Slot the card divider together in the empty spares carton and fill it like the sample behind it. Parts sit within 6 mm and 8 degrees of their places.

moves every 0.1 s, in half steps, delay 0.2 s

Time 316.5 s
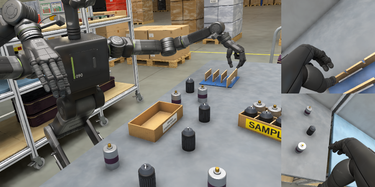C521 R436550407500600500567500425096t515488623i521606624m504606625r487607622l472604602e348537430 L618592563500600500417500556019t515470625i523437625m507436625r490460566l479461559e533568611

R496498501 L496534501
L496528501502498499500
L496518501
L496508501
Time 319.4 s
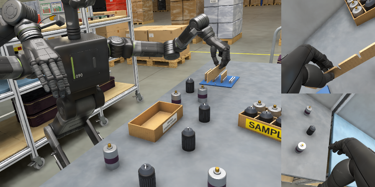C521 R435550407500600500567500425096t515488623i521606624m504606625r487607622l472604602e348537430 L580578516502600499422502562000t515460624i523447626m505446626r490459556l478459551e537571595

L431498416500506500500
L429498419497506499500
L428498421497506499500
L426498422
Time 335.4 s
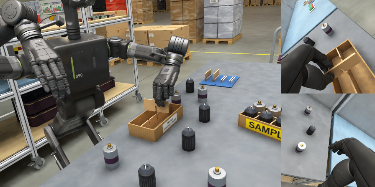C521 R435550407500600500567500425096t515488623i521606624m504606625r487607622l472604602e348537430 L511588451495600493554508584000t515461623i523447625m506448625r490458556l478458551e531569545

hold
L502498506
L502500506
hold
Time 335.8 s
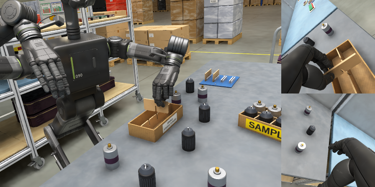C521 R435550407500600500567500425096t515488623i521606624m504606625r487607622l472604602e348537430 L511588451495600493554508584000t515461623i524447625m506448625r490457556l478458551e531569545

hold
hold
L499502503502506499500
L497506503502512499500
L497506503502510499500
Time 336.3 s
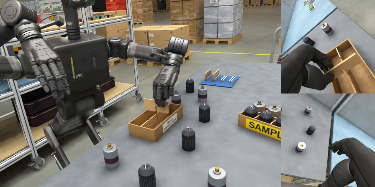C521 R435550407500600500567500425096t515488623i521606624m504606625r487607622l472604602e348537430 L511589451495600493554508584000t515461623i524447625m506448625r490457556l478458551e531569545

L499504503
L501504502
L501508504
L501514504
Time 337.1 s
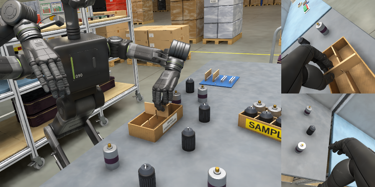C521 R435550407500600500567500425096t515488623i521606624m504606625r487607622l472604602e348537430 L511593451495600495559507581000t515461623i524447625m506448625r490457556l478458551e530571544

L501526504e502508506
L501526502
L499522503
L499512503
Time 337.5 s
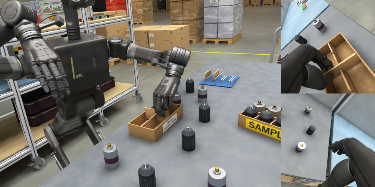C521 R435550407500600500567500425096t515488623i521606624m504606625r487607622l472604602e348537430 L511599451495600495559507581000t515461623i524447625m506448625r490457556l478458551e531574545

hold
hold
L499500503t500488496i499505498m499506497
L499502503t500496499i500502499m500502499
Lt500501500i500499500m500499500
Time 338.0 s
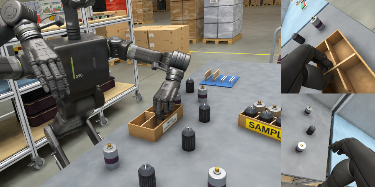C521 R435550407500600500567500425096t515488623i521606624m504606625r487607622l472604602e348537430 L510603451496600495559507581000t515461623i524447625m506448625r490457556l478458551e530575546

Lt500501500i500499500m500499500
Lt500502500i500498500m500498500
L501494504t500502500i500497500m500498500
L501464504t500504500i500494500m500494500r500501501l500501501
L501428504t500504500m500494500r500501502l500500503
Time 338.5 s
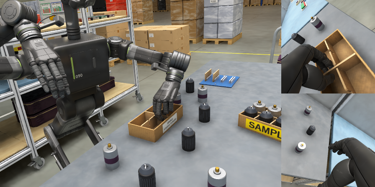C521 R435550407500600500567500425096t515488623i521606624m504606625r487607622l472604602e348537430 L510603451495600495559507581003t515464624i524445625m506446625r490457556l478458551e530576546

L503402508t500502500i500496500m500495500r500502506l500501504
L510400518500498500500r500501504l501503504
L530424545500486500500t500501501i500499501l501502505
L550456570503474501500r500500502e531480570
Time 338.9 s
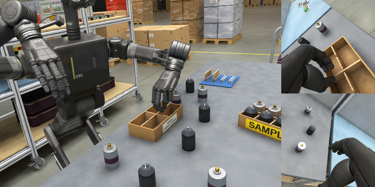C521 R435550407500600500567500425096t515488623i521606624m504606625r487607622l472604602e348537430 L511587452496600495559507581014t515468624i524439625m506439625r490459560l478459554e532567544

L562480587503468501500e533490590
L563492590500470500500r500500502l500500502e527500596
L563500590502470499500r500500502e520504601
L563498590503468501500r500500502
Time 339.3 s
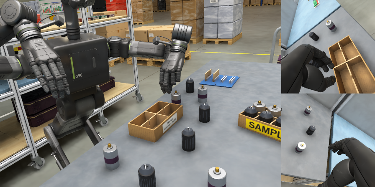C521 R435550407500600500567500425096t515488623i521606624m504606625r487607622l472604602e348537430 L522579467496600495542506590015t515469625i524439626m506439625r490459563l479461559e538565563

L561498591503470501500r500500502
L563498590502470499500
L563498590502470499500
L563498590503470501500
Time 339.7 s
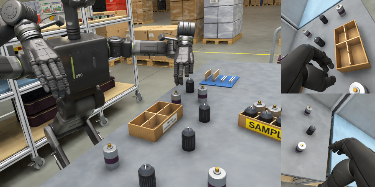C521 R435550407500600500567500425096t515488623i521606624m504606625r487607622l472604602e348537430 L535579486497600495520505598015t515469625i524439626m506439625r490459565l478461560e540565584

L563498590503470501500
L563498590502470499500
L561498589502470499500
L561498589502470499500
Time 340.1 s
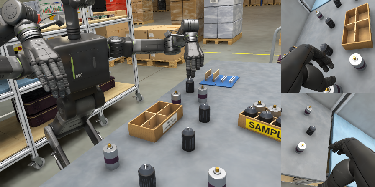C521 R435550407500600500567500425096t515488623i521606624m504606625r487607622l472604602e348537430 L548579503498600496500504600015t515469625i524439626m506439625r490459565l478461560e538564599

L563498590502468499500
L563498590502468499500
L562498588502470499500
L561498589503470501500
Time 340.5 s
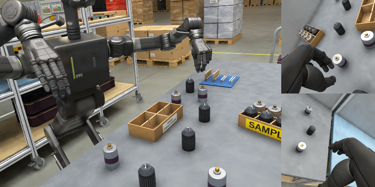C521 R436550407500600500567500425096t515488623i521606624m504606625r487607622l472604602e348537430 L563579525499600496474503596015t515469625i524439626m506439625r490459565l478461560e530559619

L561498589503470501500
L562496588502470499500
L562498588502470499500
L562498588502468499500
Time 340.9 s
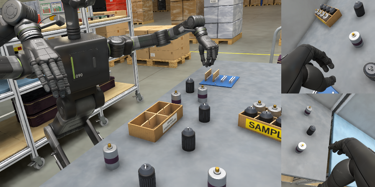C521 R436550407500600500567500425096t515488623i521606624m504606625r487607622l472604602e348537430 L577579545499600497453502588015t515469625i524439626m506439625r490459565l478461560e524555629

L562498587502468499500
L559502585504468499500
L552522575504468499500
L542542560502468499500
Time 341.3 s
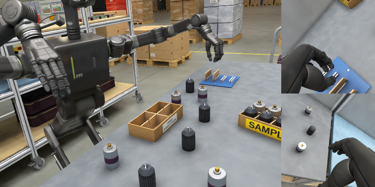C521 R435550408500600500567500425096t515488623i521606624m504606625r487607622l472604602e348537430 L589579562499600498435501576015t515469625i524439626m506439625r490459565l478461560e521552633

L525556536502472499500e488500515
L510554516502478499500
L501532502501488497500
hold
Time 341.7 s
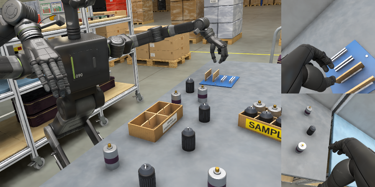C521 R436550408500600500567500425096t515488623i521606624m504606625r487607622l472604602e348537430 L599588575499600500420500559015t515469625i524439626m506439625r490459565l478461560e518551636

L497498499500500500500
hold
hold
hold
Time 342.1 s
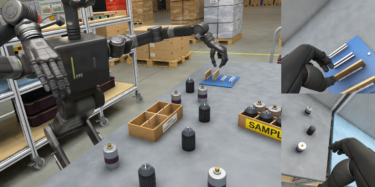C521 R435550408500600500567500425096t515488623i521606624m504606625r487607622l472604602e348537430 L599592576500600500417500555015t515469625i524439626m506439625r490459565l478461560e517551636

hold
L497496497
L496496495
L497496497
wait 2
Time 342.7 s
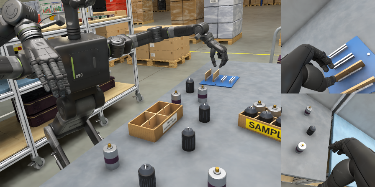C521 R436550408500600500567500425096t515488623i521606624m504606625r487607622l472604602e348537430 L599592575500600500417500555015t515469625i524439626m506439625r490459565l478461560e518551636

L498520501
L497542499
L497546499
L497536499
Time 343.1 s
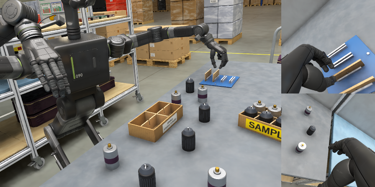C521 R435550408500600500567500425096t515488623i521606624m504606625r487607622l472604602e348537430 L599595575500600500417500555015t515469625i524439626m506439625r490459565l478461560e517551636

L497518499
hold
L498498501
hold
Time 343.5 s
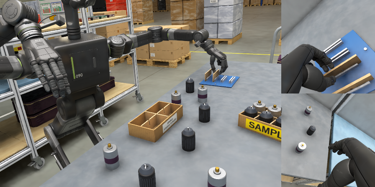C521 R436550408500600500567500425096t515488623i521606624m504606625r487607622l472604602e348537430 L599602575500600500417500555015t515469625i524439626m506439625r490459565l478461560e517551637

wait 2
Lt500493500i500506500m500504501
hold
Lt500493499i500507499m500505500
Lt500494499i500507499m500506499
L497480499t500495500m500506500
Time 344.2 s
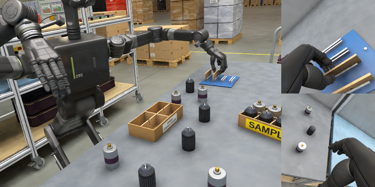C521 R436550408500600500567500425096t515488623i521606624m504606625r487607622l472604602e348537430 L599602575500600500417500555005t515463625i524444626m506442626r490459565l478461560e517551637

L497450499t501500500i499500500m500505500
L497422497t501494498i498503499m500501499
L493402492t501486494i498506497m500504496r500500498l501500498
L481406477500506500500t502479491i498510496m499506495r500500497
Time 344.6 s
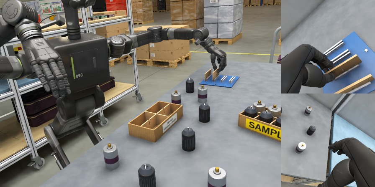C521 R436550408500600500567500425096t515488623i521606624m504606625r487607622l472604602e348537430 L599595575500600500417500555002t515463625i524446626m506447626r490459565l478461560e517551636

L465430453500518500500t502480492i498510496m499508496l501499497
L450460430500528500500m499509496r500500497
L441484417498532501500i497510496r500500497l501500497
L436496412498534501500l500500498
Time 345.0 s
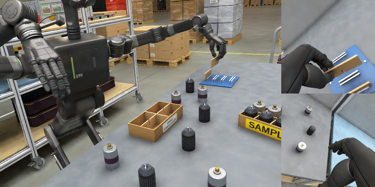C521 R435550408500600500567500425096t515488623i521606624m504606625r487607622l472604602e348537430 L594578568500600500422500562000t515460624i524447625m506446625r490459563l479460557e520552633

L433498411497534499500r500500497l500500498
L436498412497532499500l500500498
L436498412498532501500
L436498412498534501500r500499498l500499498
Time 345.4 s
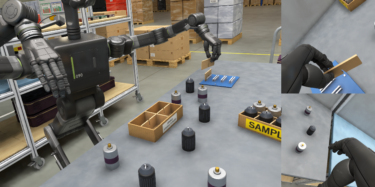C521 R436550407500600500567500425096t515488623i521606624m504606625r487607622l472604602e348537430 L582578551500600499437501578000t515460624i524447625m506446625r490459560l479460555e523554630

L436498414498534501500e529514454
L436498414498532501500
L436496412498532501500r500499499l500499499
L436498414498532501500
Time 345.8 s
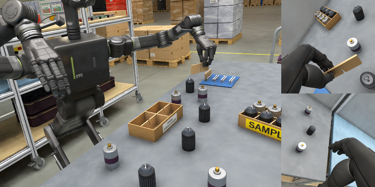C521 R436550407500600500567500425096t515488623i521606624m504606625r487607622l472604602e348537430 L567578530500600498461502592000t515460624i524447625m506446625r490459557l478459552e531559618

L436498414497532499500
L436498412497534499500
L436498414498534501500e521510421
L436498414498532501500
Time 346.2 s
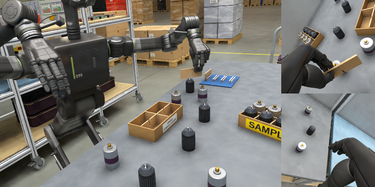C521 R436550407500600500567500425096t515488623i521606624m504606625r487607622l472604602e348537430 L553578510499600497485503599000t515460624i524447625m506446625r490458556l478458551e537563602

L436496414496532499500
L436498414496532499500
L437498416498532501500
L436498414498534501500
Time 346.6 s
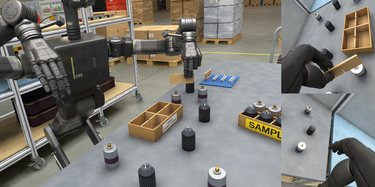C521 R435550407500600500567500425096t515488623i521606624m504606625r487607622l472604602e348537430 L539578491498600495510505599000t515460624i524447625m506446625r490458556l478458551e540565584

L436498414497534499500
L440506419497532499500e486498412
L445520428497534499500
L459536449498532501500
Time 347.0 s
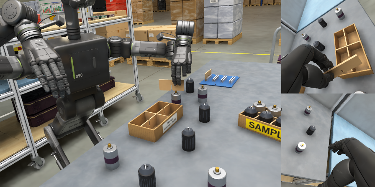C521 R435550407500600500567500425096t515488623i521606624m504606625r487607622l472604602e348537430 L526578472497600495535506594000t515460624i524447625m506446625r490458556l478458551e538565563

L478548474498526501500
L493542492498518501500
L500520500
L501502504
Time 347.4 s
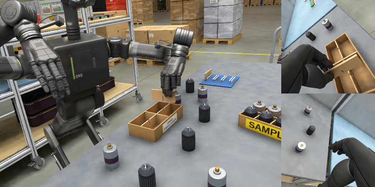C521 R435550407500600500567500425096t515488623i521606624m504606625r487607622l472604602e348537430 L519585462496600495553506585000t515460624i524447625m506446625r490458556l478458551e535569554

hold
hold
hold
hold
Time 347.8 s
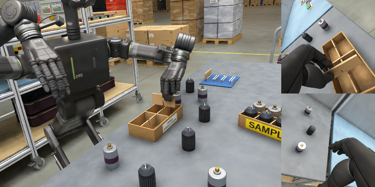C521 R435550407500600500567500425096t515488623i521606624m504606625r487607622l472604602e348537430 L519588462496600495556507583000t515460624i524447625m506446625r490458556l478458551e535570554

L502500506
Lt501482493m500509495r499499499
hold
hold
L499502504499498503500
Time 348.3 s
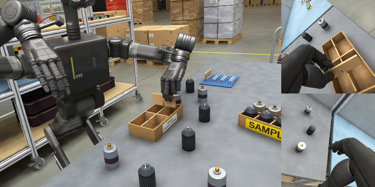C521 R435550407500600500567500425096t515488623i521606624m504606625r487607622l472604602e348537430 L519588462496600495556507583000t514460624i524447625m506446625r490457556l478458551e535570554

L499506504500496506500
L499510504
L499512504501498502500
L499516504
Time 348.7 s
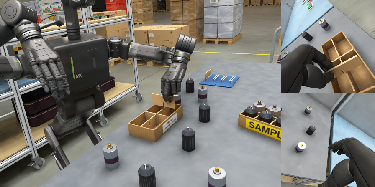C521 R435550407500600500567500425096t515488623i521606624m504606625r487607622l472604602e348537430 L519589462493600495554508584000t514460624i524447625m507446625r490457556l478458551e535571555

L501520502
L501522502
L499522503
L499524503
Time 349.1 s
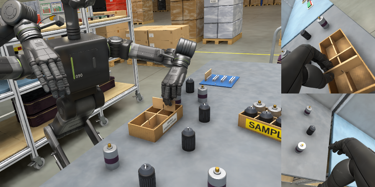C521 R435550407500600500567500425096t515488623i521606624m504606625r487607622l472604602e348537430 L519594462493600495554508584000t514460624i524447625m507446625r490457556l478458551e535574556

L501526502
L501528502
L499524503
L499512503
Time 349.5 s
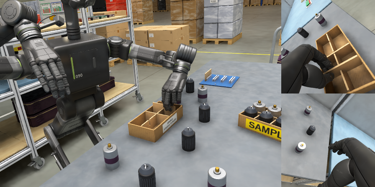C521 R435550407500600500567500425096t515488623i521606624m504606625r487607622l472604602e348537430 L519600462493600495554508584000t514460624i524447625m507446625r490457556l478458551e534576557

hold
hold
L501500502t501486495i499507498m499507497
L501502502t500495498i500502499m499502499
Lt500501500i500499500m500499500
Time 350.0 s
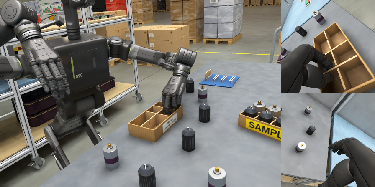C521 R435550407500600500567500425096t515488623i521606624m504606625r487607622l472604602e348537430 L519602462493600495554508584000t514460624i524447626m507446625r490457556l478458551e534578557

Lt500501500m500499500
Lt500501500i500498500m501498500
L499492503t500502500i500498500m500498500
L499464503t500506500i499493500m500495500r500501501l500501501
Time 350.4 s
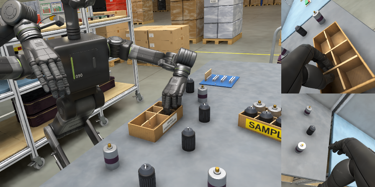C521 R435550407500600500567500425096t515488623i521606624m504606625r487607622l472604602e348537430 L519603462493600495554508584003t514462624i524445626m507444625r490457556l478458551e534578557

L501428504m500495500r500501502l500501504e507462491
L503406509i500495500m500496500r500502506l500501503e509448490
L509402520500498500500t501501500r500501504l501502504
L524424545500486500500m499499500l501502503
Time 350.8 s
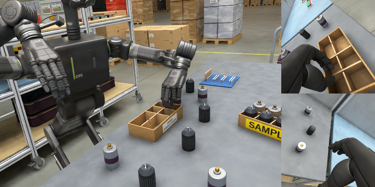C521 R435550407500600500567500425096t515488623i521606624m504606625r487607622l472604602e348537430 L519593463493600495554508584014t514468624i523439626m507439625r490458557l478459554e535574556

L541454570502474499500r500502503l501501503
L554480589503468501500r500502503
L556494595503468501500r500501503l501500502
L554498595502468499500
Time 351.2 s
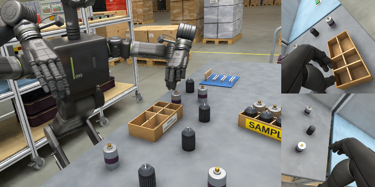C521 R435550407500600500567500425096t515488623i521606624m504606625r487607622l472604602e348537430 L525579473494600495542507590015t515468624i524438626m506438625r490460562l478461557e538567563

L554498594502468499500r500499501l500500501e500490604
L554498594503468501500r500499501e493486602
L556498593503468501500r500499501e487486598
L556498593502468499500
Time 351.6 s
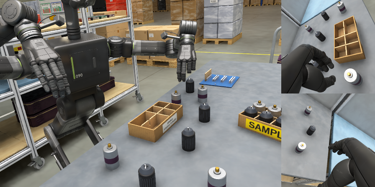C521 R435550407500600500567500425096t515488623i521606624m504606625r487607622l472604602e348537430 L539579497495600495516506599015t515468624i524438626m506438625r490460565l478461559e539566592

L556498595504468499500r500500501
L554498594504468499500
L554498594502470499500
L554498594502470499500
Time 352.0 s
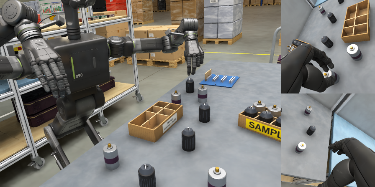C521 R436550407500600500567500425096t515488623i521606624m504606625r487607622l472604602e348537430 L550579514497600495494504600015t515468624i524438626m506438625r490460566l478461559e535563607

L553498592502468499500
L554498594502468499500
L556498593502468499500
L556498593504468499500
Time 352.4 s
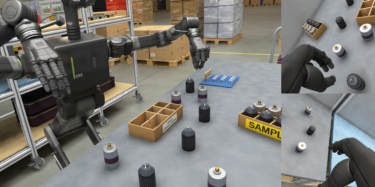C521 R436550407500600500567500425096t515488623i521606624m504606625r487607622l472604602e348537430 L563579537498600496468503595015t515468624i524438626m506438625r490460566l478461559e525555628

L553498592504468499500
L553498592503468501500
L555498591502468499500e468482530
L555500591502468499500e472486524
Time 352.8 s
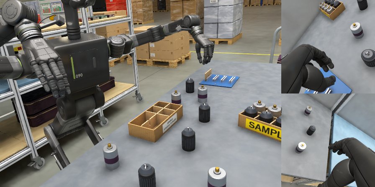C521 R435550407500600500567500425096t515488623i521606624m504606625r487607622l472604602e348537430 L574579555499600497449502586015t515468624i524438626m506438625r490460566l478461559e518550636

L554502589502466499500e479488518
L546522577504466499500
L535542560504466499500
L521556535504470499500
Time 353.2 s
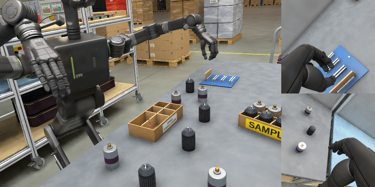C521 R435550408500600500567500425096t515488623i521606624m504606625r487607622l472604602e348537430 L586580575499600498429501571015t515468624i524438626m506438625r490460566l478461559e512547641

L507554514502478499500
L499532503502488499500
L497510499
hold
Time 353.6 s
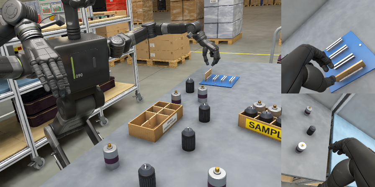C521 R435550408500600500567500425096t515488623i521606624m504606625r487607622l472604602e348537430 L590592582499600500417500555015t515468624i524438626m506438625r490460566l478461559e509544643

hold
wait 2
L497496497
hold
hold
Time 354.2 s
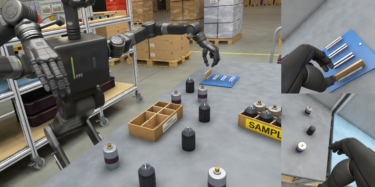C521 R435550408500600500567500425096t515488623i521606624m504606625r487607622l472604602e348537430 L590592582500600500416500555015t515468624i524438626m506438625r490460566l478461559e509544643

hold
L499520498
L499544498
L497548499
L497536499
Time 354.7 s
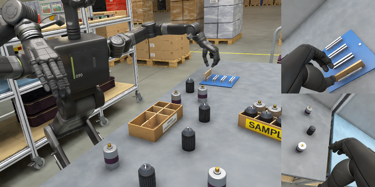C521 R435550408500600500567500425096t515488623i521606624m504606625r487607622l472604602e348537430 L590594581500600500416500555015t515468624i524438626m506438625r490460566l478461559e509544643

L499518498
hold
hold
hold
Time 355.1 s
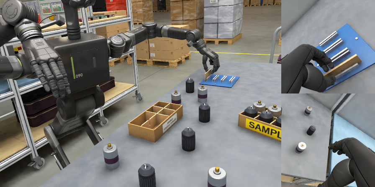C521 R436550408500600500567500425096t515488623i521606624m504606625r487607622l472604602e348537430 L590602581500600500416500555015t515468624i524438626m506438625r490460566l478461559e509544643

Lt500495500i500506500m500505500
hold
Lt500495500i500506500m500505500
Lt500496500i500506500m500505500
Lt500496500i500506500m500505500
